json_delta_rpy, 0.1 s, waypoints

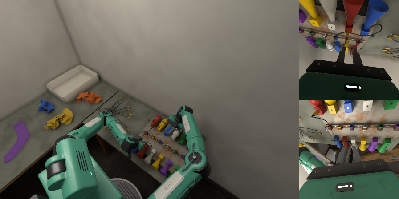R 638 -33 196, -49 21 -85, 14 -94 -31, 22. L 469 61 139, 63 4 -77, -12 99 -5, 24. Base. Camera 154 -285 1145, 48 44 -76, 69 -73 1

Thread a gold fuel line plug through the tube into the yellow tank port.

{"right": {"position": {"x": -1.0, "y": 0.4, "z": 0.9}, "rotation": {"roll": 0.0, "pitch": -0.1, "yaw": 0.0}}, "left": {"position": {"x": 10.2, "y": 13.3, "z": 25.6}, "rotation": {"roll": -2.4, "pitch": 3.6, "yaw": 2.8}}, "base": {"forward": 0.0, "left": -0.1, "turn_left": 0.0}}
